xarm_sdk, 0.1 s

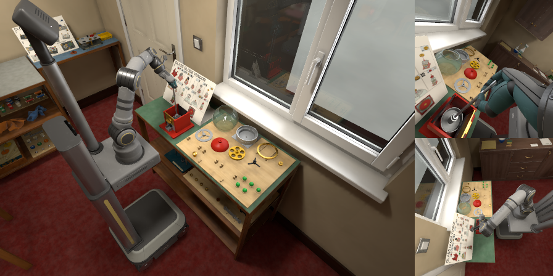R 456 114 1114, 22 -1 -98, 0 -100 1, 0, tips 15 30 90, 16 45 93, 5 37 53. Base. Camera -182 -845 1920, 47 49 -74, 73 -69 0
arm.set_servo_cartesian([456.0, 114.4, 1114.2, 179.6, -12.6, 0.1])
arm.set_gripper_position(0)
arm.move_thumb(15.4, 29.9, 90.0)
arm.move_index(15.5, 45.4, 92.6)
arm.move_middle(5.5, 37.5, 53.1)
base.move(0.0, 0.0, 0.0)

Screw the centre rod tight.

arm.set_servo_cartesian([456.6, 115.6, 1114.0, 179.6, -12.6, 0.1])
arm.set_gripper_position(8)
arm.move_thumb(15.7, 28.3, 90.1)
arm.move_index(15.5, 47.1, 92.6)
arm.move_middle(5.5, 37.0, 53.8)
base.move(0.1, 0.0, 0.0)
